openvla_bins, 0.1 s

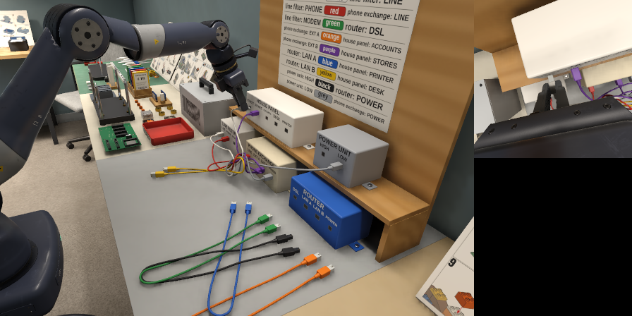R 16 -157 974, 36 72 59, 44 43 -79, 13. Base. Camera 486, 1 -88 -48

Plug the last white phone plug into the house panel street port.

130 128 129 128 128 128 16 128 128 128
